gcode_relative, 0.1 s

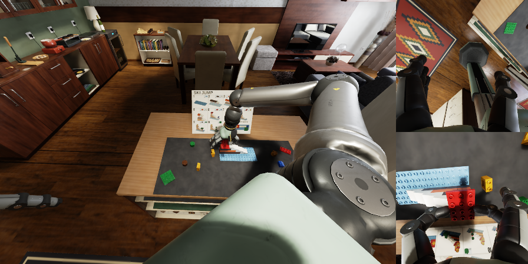R 432 -433 94, 2 2 -100, 54 84 2, 42, tips 0 -31 128, 23 78 145, 0 28 129, -23 83 143. L 351 250 418, 0 -1 -100, 0 -100 1, 126, tips 0 76 145, 23 -74 147, 0 -74 147, -23 -74 147. Base. Head -33 48. Camera 120 -43 724, 56 -36 -74, -54 -84 0

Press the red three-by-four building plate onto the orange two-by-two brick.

T1 G91 G1 X0.0 Y0.0 Z0.0 A0.0 B0.0 C0.0 S46.1
T1 M100 (thumb) 0.0 -1.7 0.7
T1 M100 (index) 0.0 2.5 -1.0
T1 M100 (middle) 0.0 2.5 0.7
T1 M100 (ring) 0.0 2.3 -1.0
